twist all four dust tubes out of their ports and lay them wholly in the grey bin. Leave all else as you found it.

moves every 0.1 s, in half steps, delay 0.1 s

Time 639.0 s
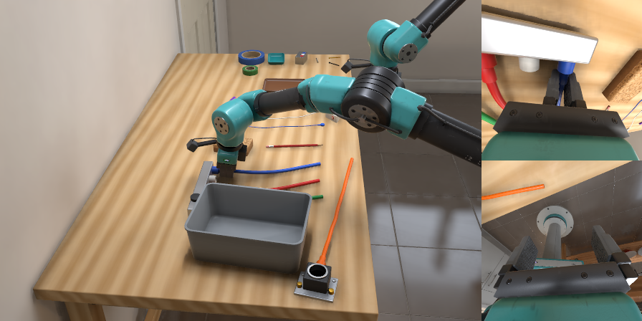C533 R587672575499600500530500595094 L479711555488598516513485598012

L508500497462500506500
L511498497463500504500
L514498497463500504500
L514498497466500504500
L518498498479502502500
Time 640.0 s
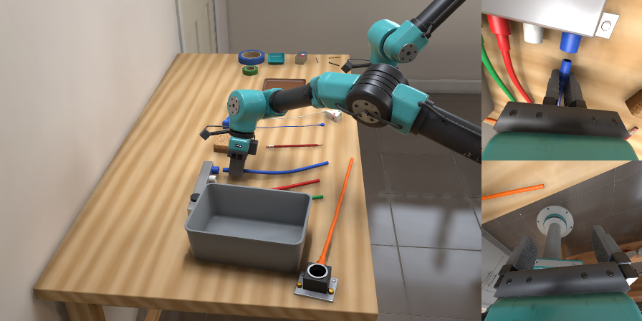C533 R587672575499600500530500595094 L486711553482596477513526596012

hold
hold
L501474499501504499500
L504444496503510497500
L505416494506516497500
L505404491507518495500
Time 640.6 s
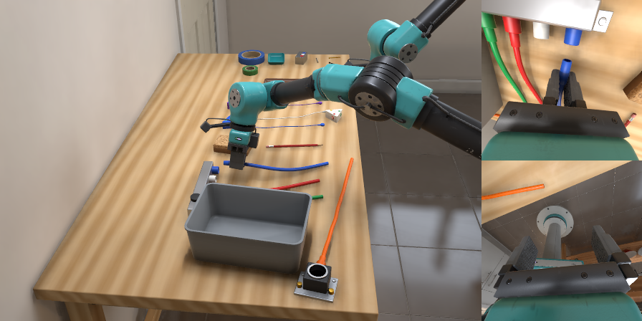C533 R587672575499600500530500595094 L487703553483596479519524595012

L505390491508520494500
L505386491508522494500
L508384491508522494500
L507386490508522494500
L504388481508524494500
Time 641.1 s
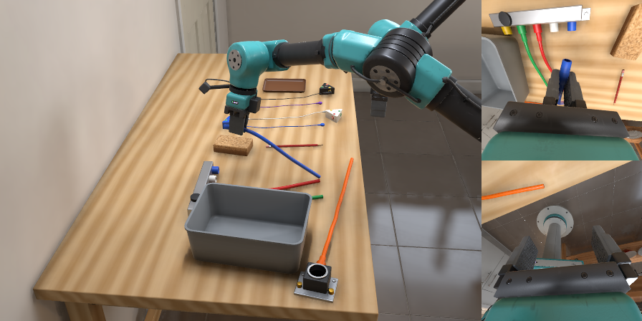C533 R587672575499600500530500595094 L489672550484598490539515591012

L497392470510526493500
L487408450511528494500
L476424426511528494500
L468454408510526493500
L464478401510526493500
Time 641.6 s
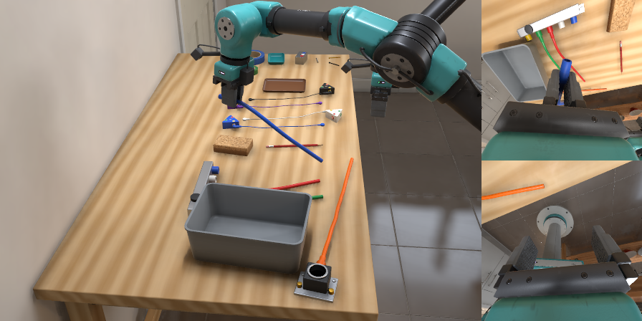C533 R587672575499600500530500595094 L485646537489599504561504579012

L456490394508524494500
L458498395507522495500
L459500400507520495500
L465498411507518495500
L472500430506514497500
